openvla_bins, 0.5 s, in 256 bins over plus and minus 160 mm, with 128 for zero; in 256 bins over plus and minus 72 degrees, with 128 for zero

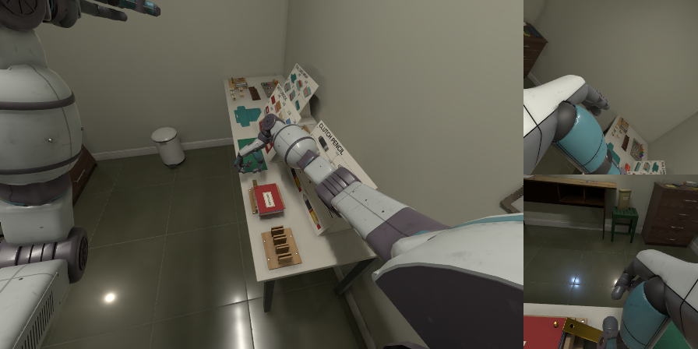R -61 -6 948, 1 94 35, -100 -2 7, 17, tips 24 32 133, 26 84 136, 9 55 93. L -276 -356 423, 59 -33 74, 79 41 -45, 119, tips 21 14 152, 30 -130 154, 6 -130 154. Base. Head -22 46. Camera 749, 0 -69 -72

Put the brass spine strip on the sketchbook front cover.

142 131 131 121 116 119 38 128 128 128 128 128 128 128 128 128 128 128 128 128 128 128 255 128 128 128 128 128 128 128 128 128 128 128 128 128 128
